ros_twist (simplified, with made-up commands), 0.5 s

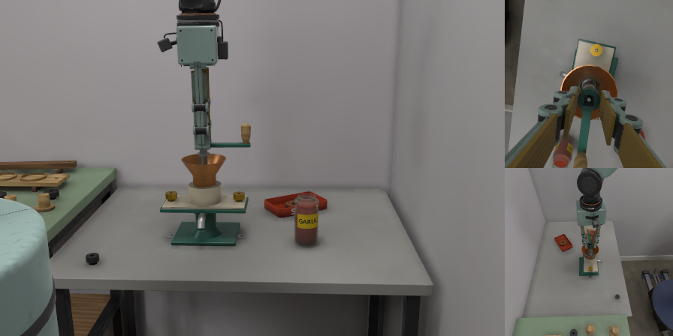R 444 -683 240, 0 0 -100, 75 -66 0, 33. Base. Camera -550 45 512, 72 -64 -27, -66 -75 -1

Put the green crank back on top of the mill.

twist: {linear: {x: 0.000, y: 0.000, z: -0.011}, angular: {x: 0.00, y: 0.00, z: 0.00}}
gripper: {position: 0.000}
cmd_vel: {linear: {x: 0.000, y: 0.000}, angular: {z: 0.000}}
